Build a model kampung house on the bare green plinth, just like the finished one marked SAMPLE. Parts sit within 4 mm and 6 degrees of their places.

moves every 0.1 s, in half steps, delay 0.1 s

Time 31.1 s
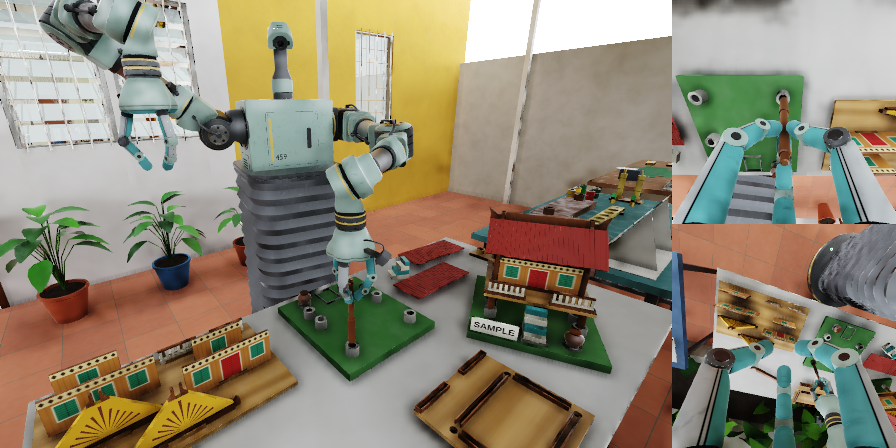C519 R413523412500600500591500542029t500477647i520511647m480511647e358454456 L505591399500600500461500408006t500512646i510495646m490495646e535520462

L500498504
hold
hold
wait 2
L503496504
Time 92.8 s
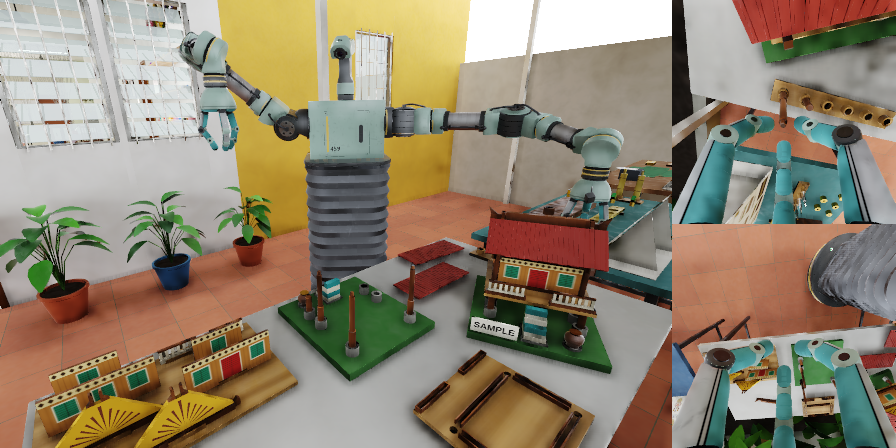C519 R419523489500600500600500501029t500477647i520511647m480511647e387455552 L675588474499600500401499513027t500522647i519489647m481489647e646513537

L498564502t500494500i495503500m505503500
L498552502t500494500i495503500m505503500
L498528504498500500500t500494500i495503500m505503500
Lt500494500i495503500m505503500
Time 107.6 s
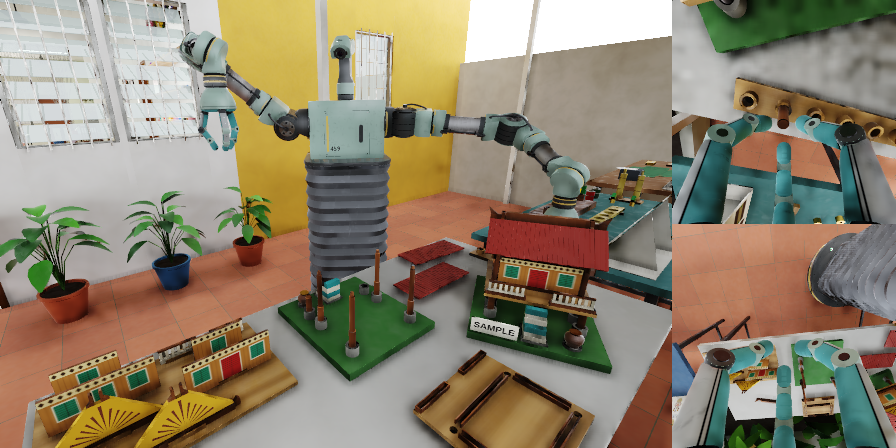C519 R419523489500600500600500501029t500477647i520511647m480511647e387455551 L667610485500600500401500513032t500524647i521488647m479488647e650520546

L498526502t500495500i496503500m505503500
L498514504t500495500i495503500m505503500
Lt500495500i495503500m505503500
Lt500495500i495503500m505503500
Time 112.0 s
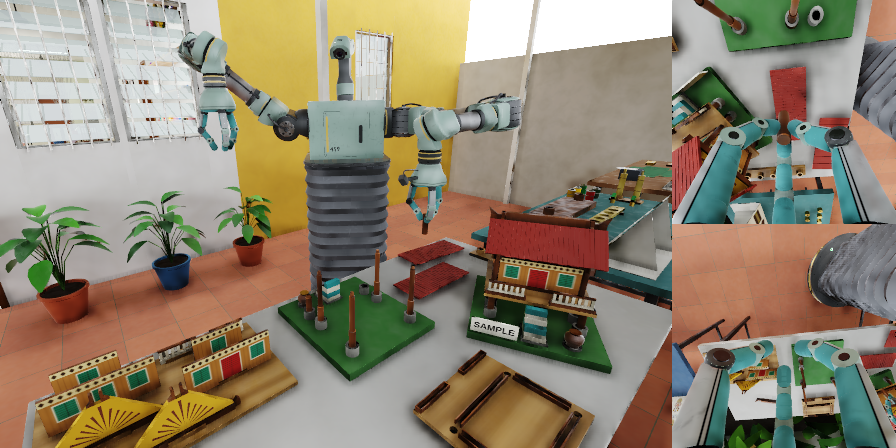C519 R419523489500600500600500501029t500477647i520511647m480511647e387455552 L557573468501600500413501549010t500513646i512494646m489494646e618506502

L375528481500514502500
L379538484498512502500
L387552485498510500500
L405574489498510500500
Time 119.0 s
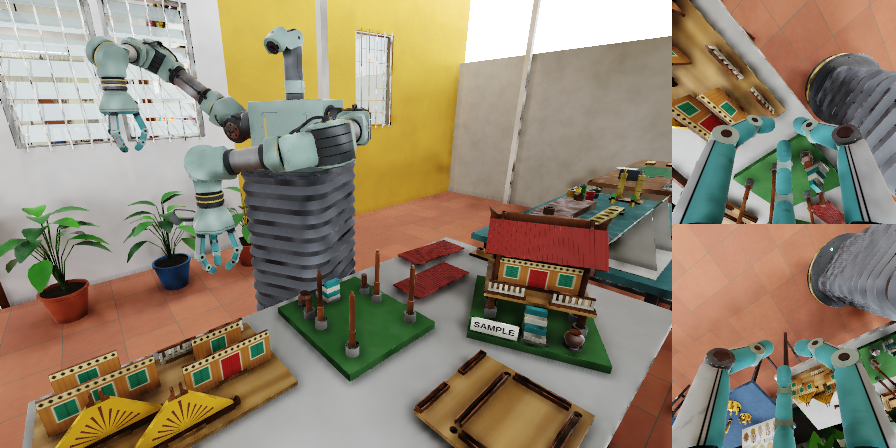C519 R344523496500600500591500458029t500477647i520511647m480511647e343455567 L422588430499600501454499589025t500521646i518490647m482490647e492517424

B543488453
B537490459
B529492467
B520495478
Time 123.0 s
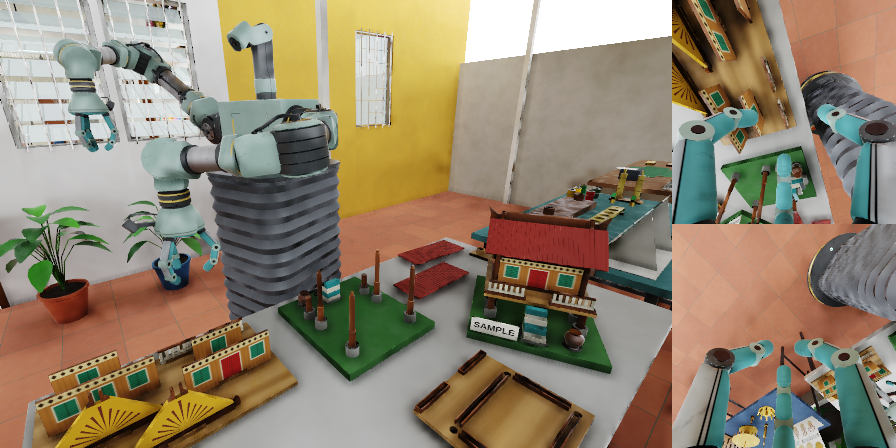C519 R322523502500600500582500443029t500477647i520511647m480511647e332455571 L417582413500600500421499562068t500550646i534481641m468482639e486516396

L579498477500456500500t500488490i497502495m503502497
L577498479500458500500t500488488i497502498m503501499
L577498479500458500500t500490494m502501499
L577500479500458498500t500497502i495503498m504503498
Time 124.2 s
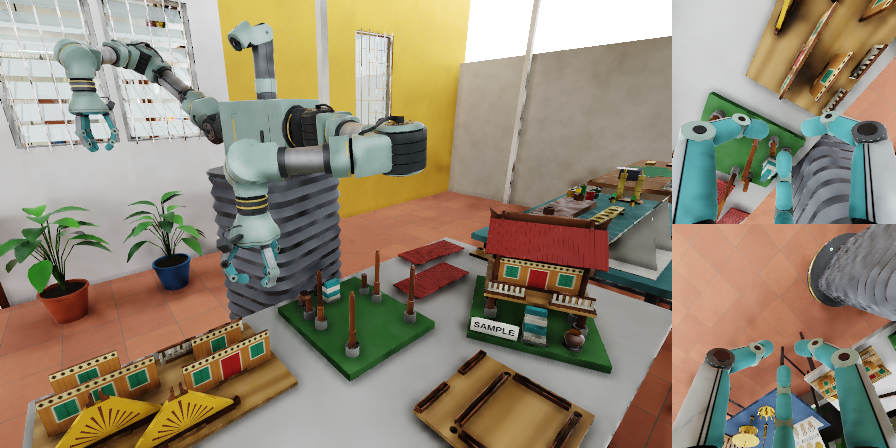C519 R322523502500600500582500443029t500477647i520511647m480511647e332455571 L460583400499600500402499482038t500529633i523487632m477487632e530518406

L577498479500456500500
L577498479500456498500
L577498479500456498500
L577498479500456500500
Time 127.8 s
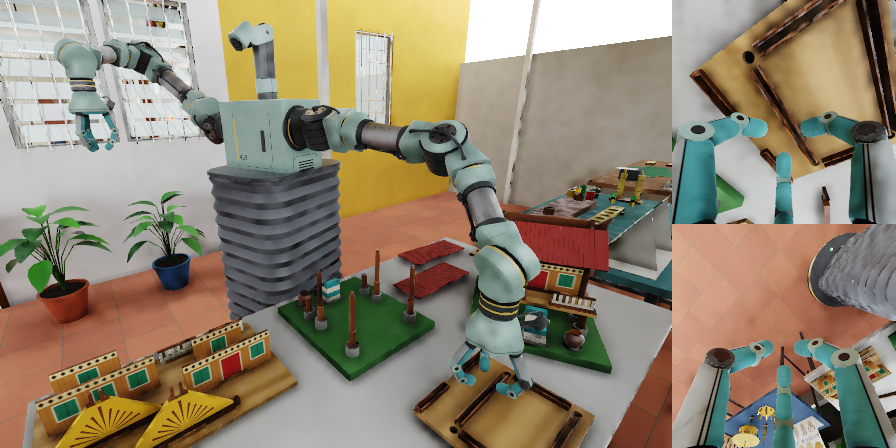C519 R322523501500600500582500443029t500477647i520511647m480511647e332455571 L564619368499600501563501422041t500529633i525486633m475486632e556521426

hold
L500496502
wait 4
L498496504
L496496503
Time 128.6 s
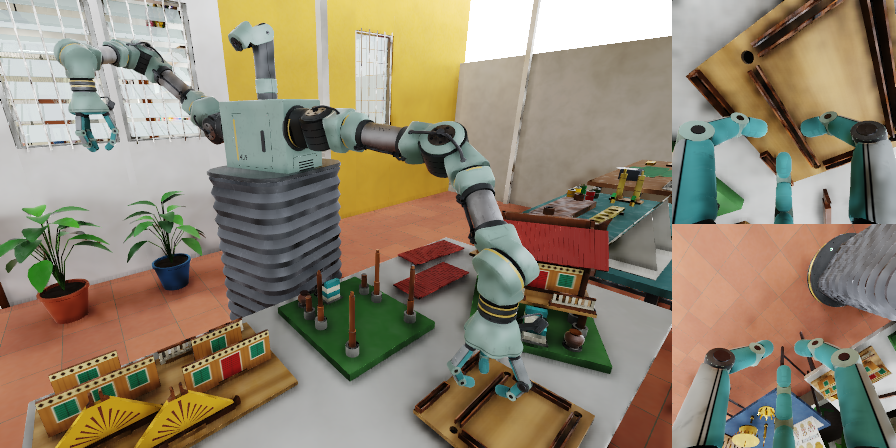C519 R322523501500600500582500443029t500477647i520511647m480511647e332455571 L564620368499600500563501422041t500529633i525486633m475486632e556521426

hold
hold
hold
L492510501498500498500
L486522498
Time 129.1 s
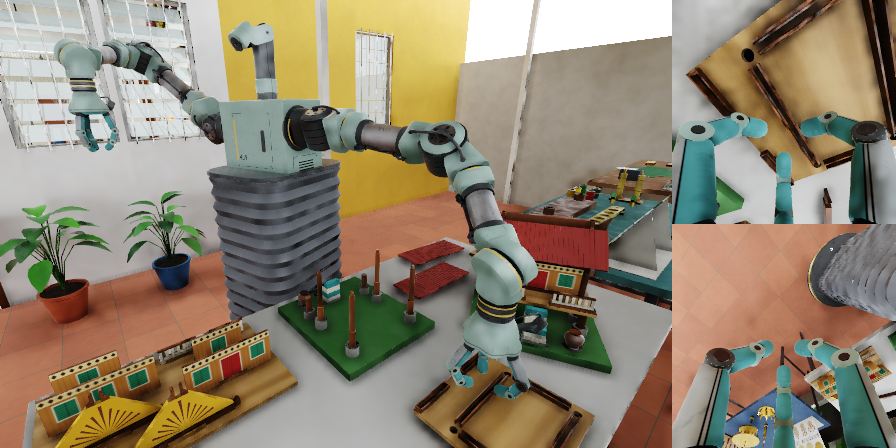C519 R322523501500600500582500443029t500477647i520511647m480511647e332455571 L563620369499600500563501422041t500529633i525486633m475486632e556521426

L486534500
L492534501
L498524502
L498510502
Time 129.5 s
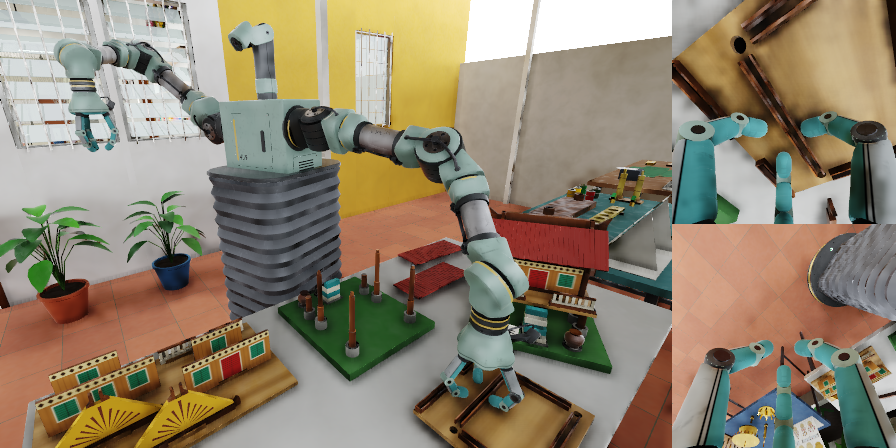C519 R322523501500600500582500443029t500477647i520511647m480511647e332455571 L561626368500600500563500422041t500529633i525486633m475486632e553524424

hold
Lt500495500i496502500m503502501
Lt500494500i496503500
Li495503500m504503500
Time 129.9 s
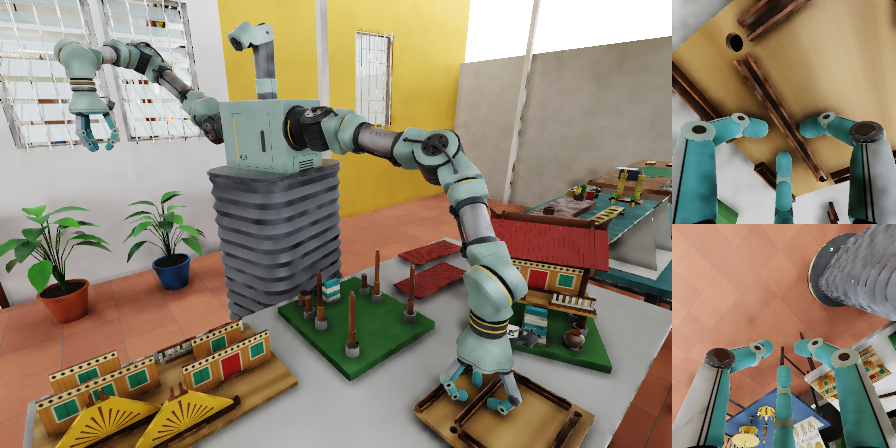C519 R322523502500600500582500443029t500477647i520511647m480511647e332455571 L561627368500600500563500422037t500526633i523487633m477486633e552525423

Lt500500499i495503500m505503500
Lt500502500i495503500m505503500
Lt500502500i495503500m505503500
Li495503500m505503500
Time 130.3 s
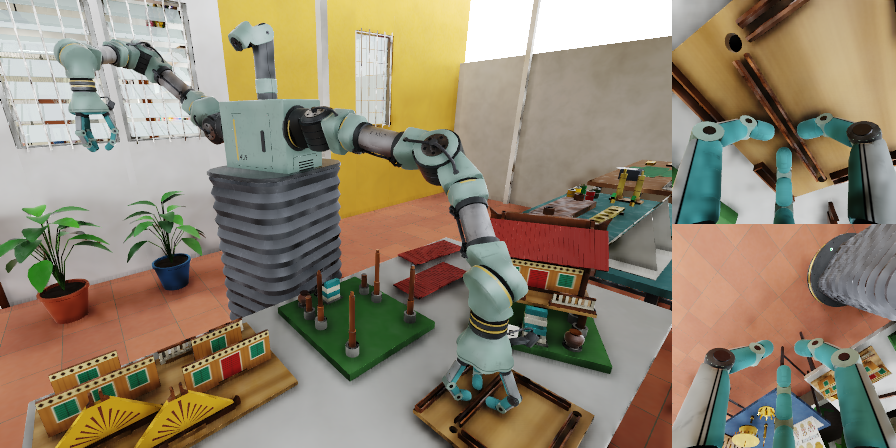C519 R322523501500600500582500443029t500477647i520511647m480511647e332455571 L561627368500600500563500422027t500525633i517490633m482490633e552525423

Li495503500m505503500
Li495503500m505503500
Li495503500m505503500
Li495503500m505503500
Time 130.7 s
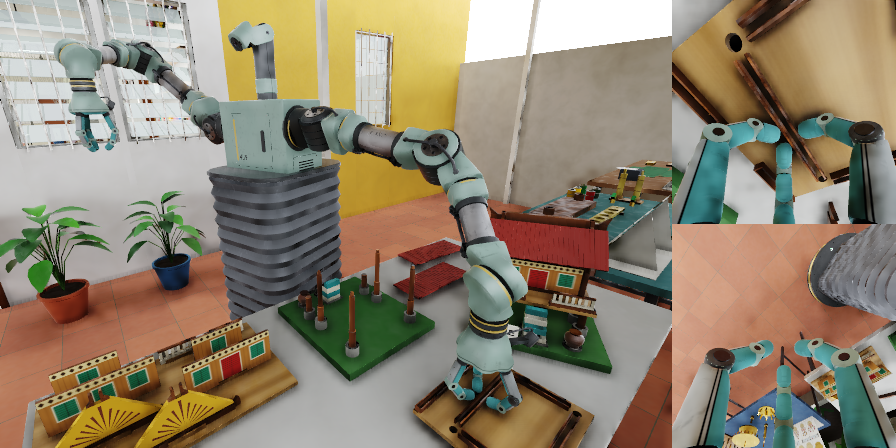C519 R322523501500600500582500443029t500477647i520511647m480511647e332455571 L561627368500600500563500422019t500526633i511494633m488493633e552525423

Li495503500m505503500
Li495503500m505503500
Li496502499m505503499
Lt500491497i493504494m507504494
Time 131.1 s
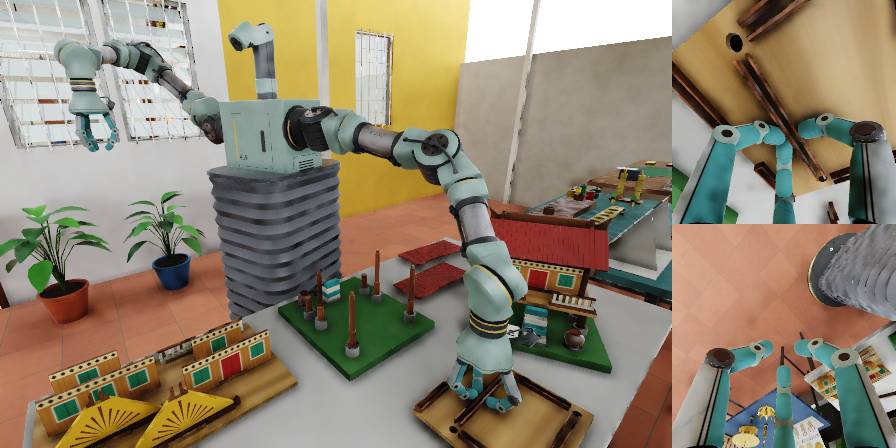C519 R322523501500600500582500443029t500477647i520511647m480511647e332455571 L561627368500600500563500422011t500526633i506497634m493496634e552525423

Lt500485493i486507487m513507487
Lt500483490i481510481m518509481
Lm517510483
L500494504t500484491i482511482m518511483
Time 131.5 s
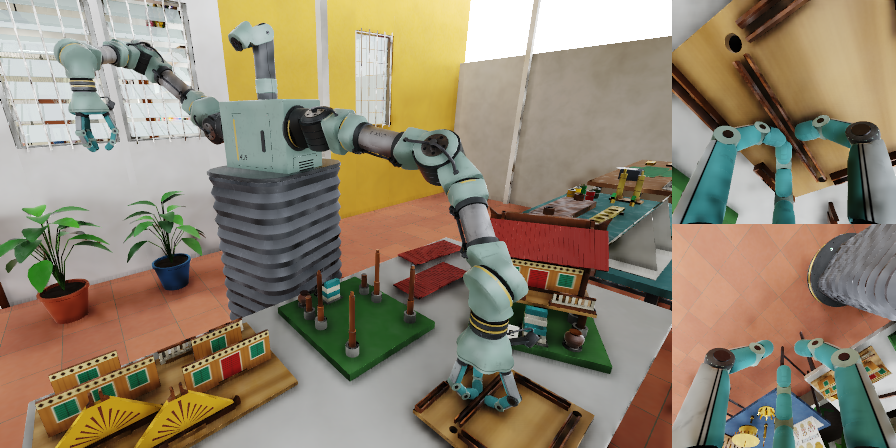C519 R322523501500600500582500443029t500477647i520511647m480511647e332455571 L561627368500600500563500422007t500521632i505496632m494496632e552525423

L500480504
L500460502
L500430502
L500406502
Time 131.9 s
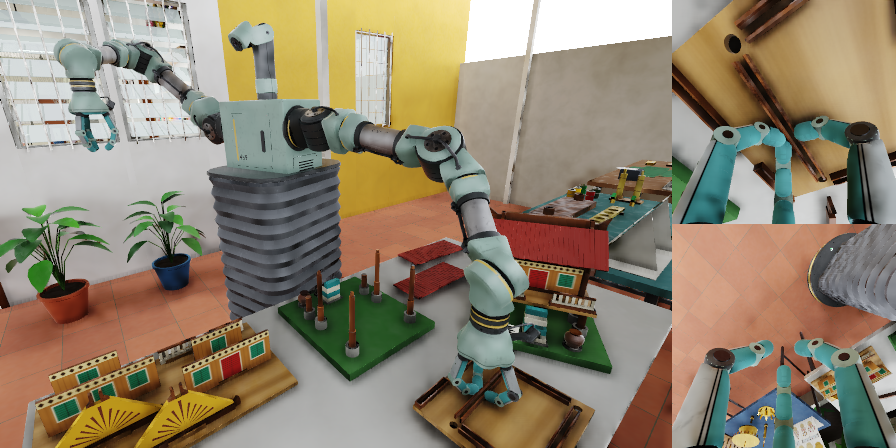C519 R322523501500600500582500443029t500477647i520511647m480511647e332455571 L561623368500600500563500422007t500521632i505496633m494496632e554523424

L500384504
L500374504
L500372504
L498372502
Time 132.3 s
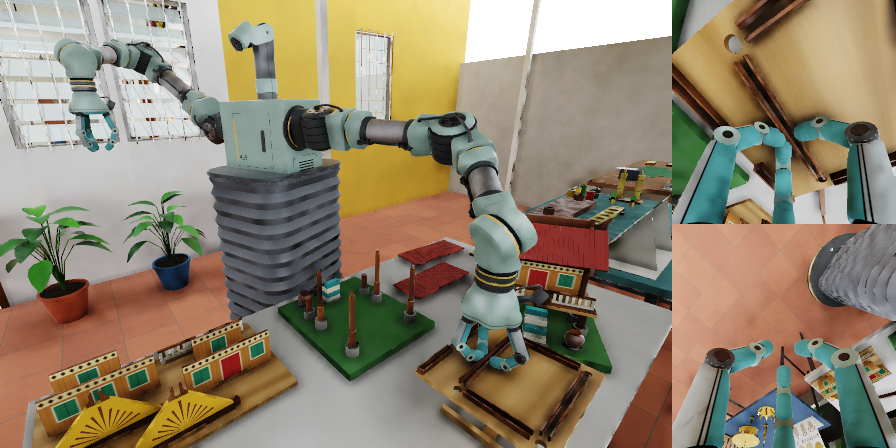C519 R322523502500600500582500443029t500477647i520511647m480511647e332455571 L561603368500600500563499422007t500520632i505496633m494496632e561516432

L498372502
L498372502
L498372502
L498374504
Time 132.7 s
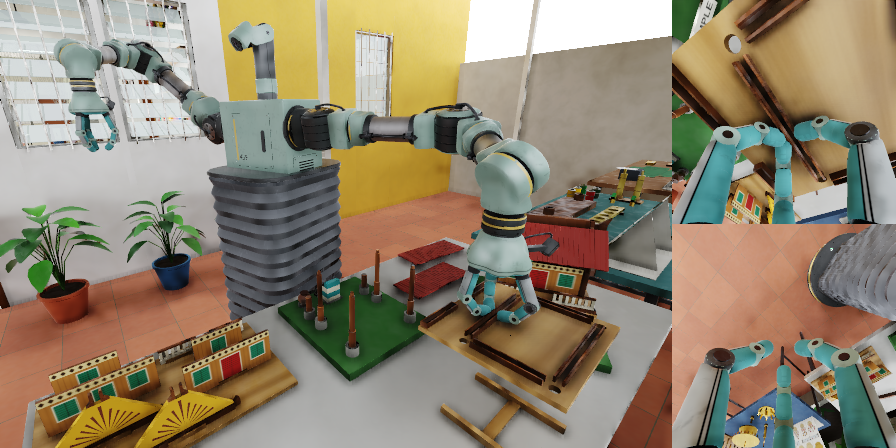C519 R322523501500600500582500443029t500477647i520511647m480511647e332455571 L561580368500600500563499422006t500520632i505496633m494496632e566512438

L498386504
L498404504
L498430502
L498450502
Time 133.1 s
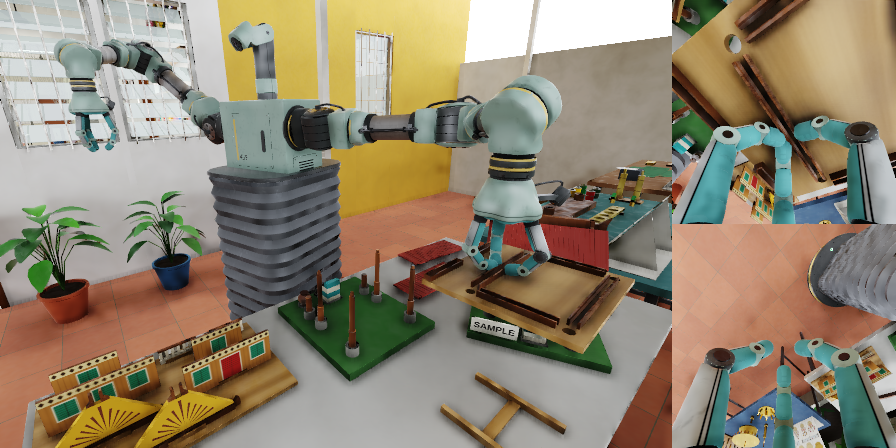C519 R322523501500600500582500443029t500477647i520511647m480511647e332455571 L561560368500600500563500422006t500520632i505496633m494496632e566510439

L500468502
L500480504
hold
hold
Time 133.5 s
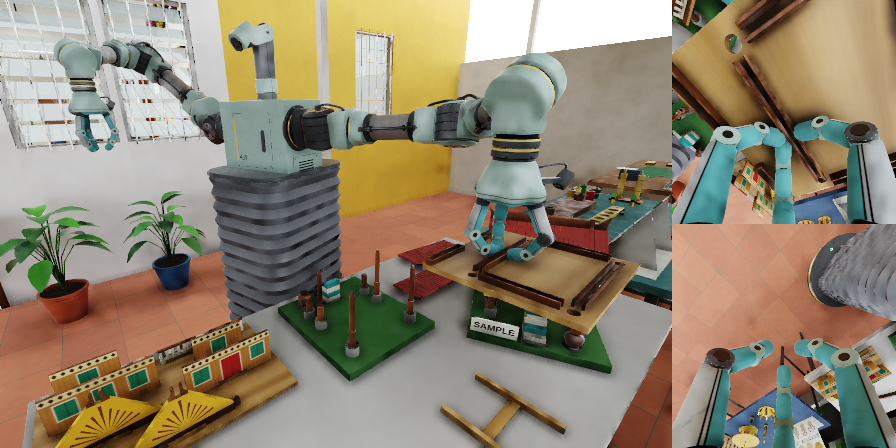C519 R322523501500600500582500443029t500477647i520511647m480511647e332455571 L561555368500600500563500422006t500520632i505496633m494496632e565509438

hold
B500499503
B498497513
B496494528
B494491544
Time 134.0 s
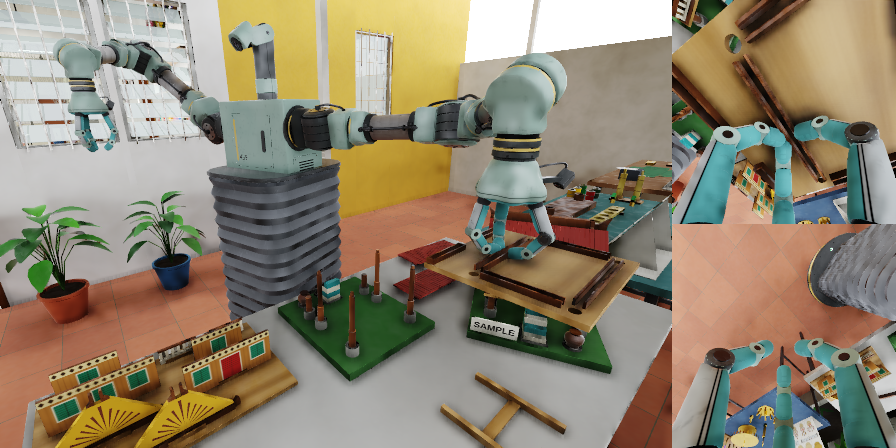C519 R322523500500600500583500444029t500477647i520511647m480511647e331455570 L563556370500600500564500423006t500520632i505496633m494496632e566509440

B493488556
B492486565
B491484572
B490484576
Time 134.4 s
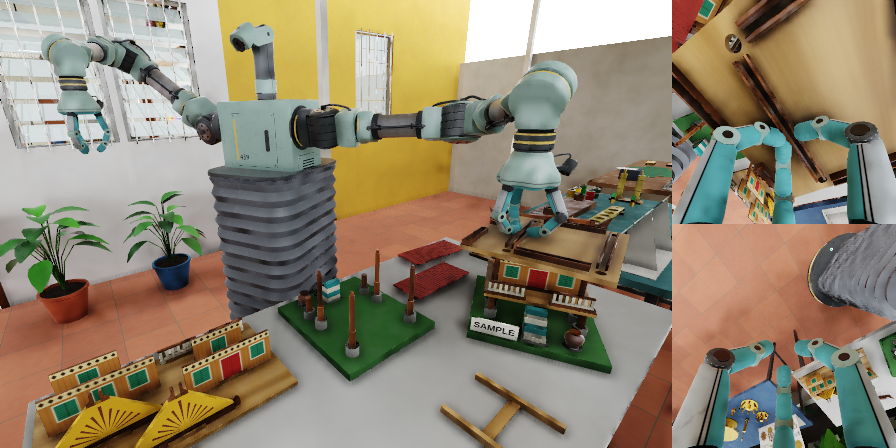C519 R326522486500600500590500457029t500477647i520511647m480511647e324455557 L583555394500600500575500433006t500520632i505496633m494496632e576509463

B491484576
B491485572
B492486566
B493488556
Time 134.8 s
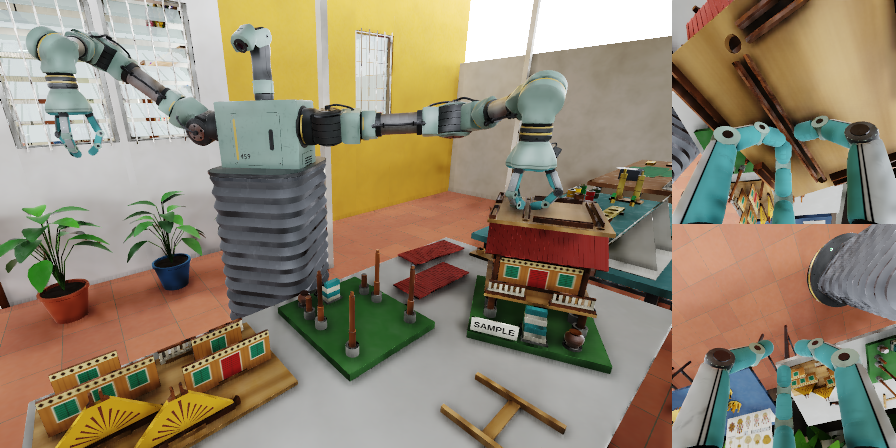C519 R334523467500600500597500478029t500477647i520511647m480511647e317455535 L605555433500600500587500451006t500520632i505496633m494496632e583509498

B494490544
B496494530
B498497515
L500496500500502498500 B501500509
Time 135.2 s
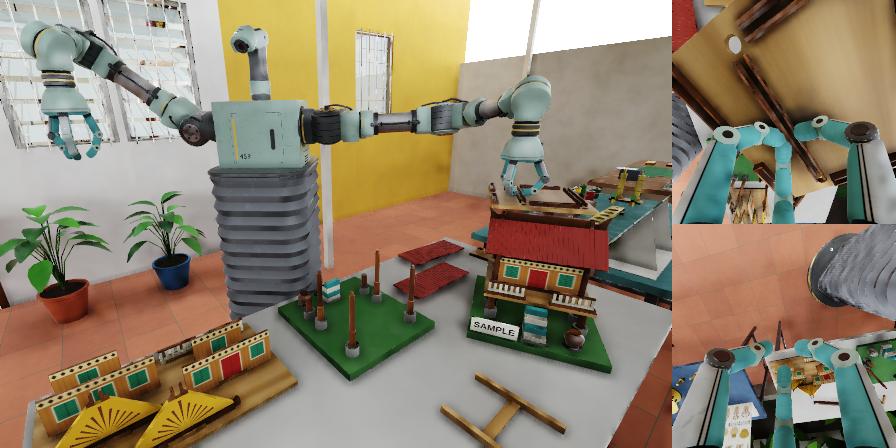C519 R340523457500600500600500491029t500477647i520511647m480511647e315455521 L614555459500600500593500463006t500520632i505496633m494496632e583509521

B504502517
B507504532
B509505547
B511507558
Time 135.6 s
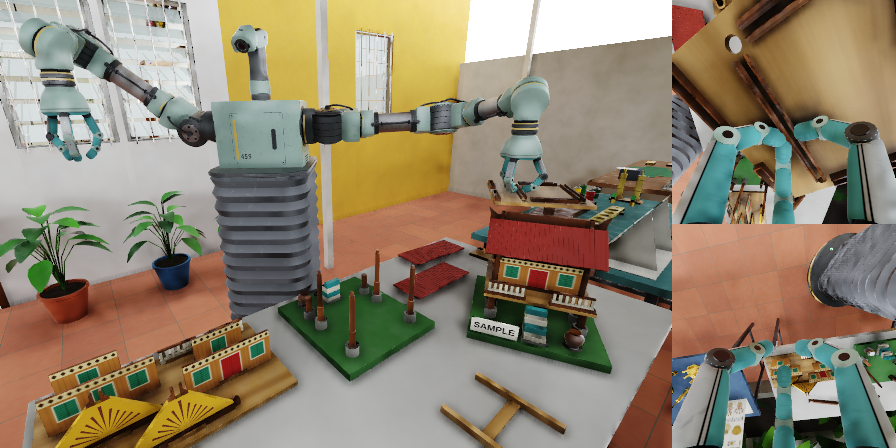C519 R346523450500600500600500496029t500477647i520511647m480511647e317455513 L619555467501600500595499468006t500520632i505496633m494496632e585509527

B513508567
B514508573
B514509576
B514509575
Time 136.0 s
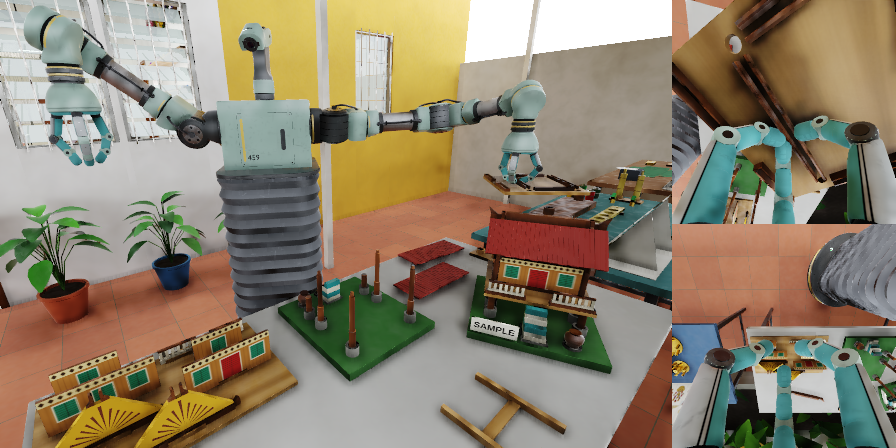C519 R367523429500600500599500515029t500477647i520511647m480511647e327455486 L633555496501600501599499486006t500520632i505496633m494496632e588509549

B514508571
B513507564
B510506553
B507505540
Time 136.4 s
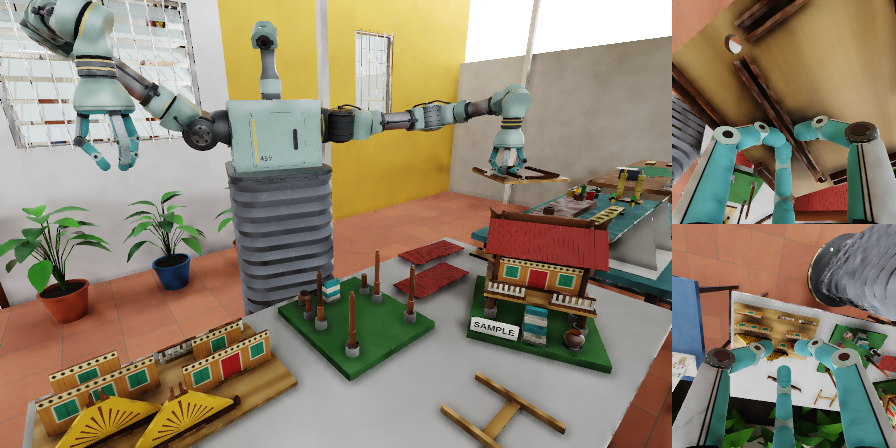C519 R396523411500600500594500535029t500477647i520511647m480511647e344455459 L641555531500600500600500506006t500520632i505496633m494496632e586509574

B505503525
hold
hold
hold
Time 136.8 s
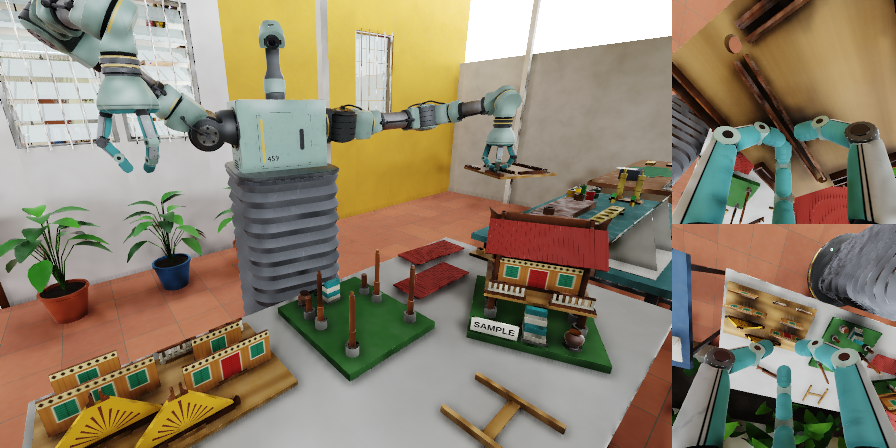C519 R408522405500600500590500543029t500477647i520511647m480511647e352455449 L643555546500600500599500515006t500520632i505496633m494496632e584509584

hold
hold
hold
hold
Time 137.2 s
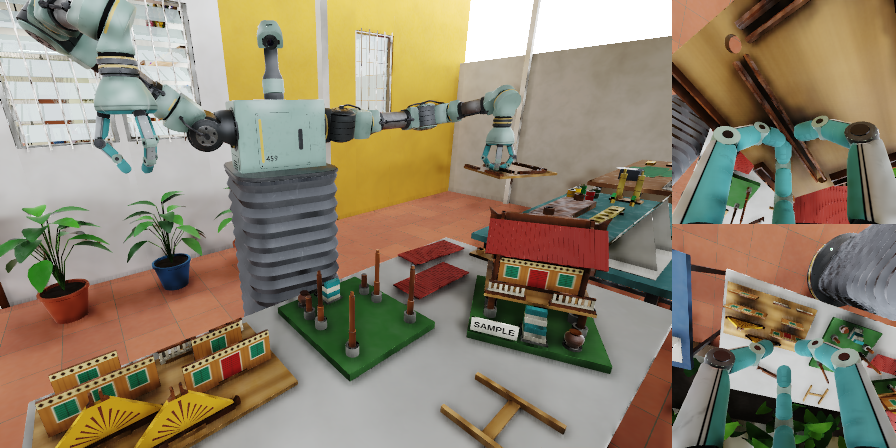C519 R407523405500600500591500542029t500477647i520511647m480511647e352455449 L642555545501600500599499514006t500520632i505496633m494496632e584509583

hold
hold
L483494492500502498500
L468496480500506500500
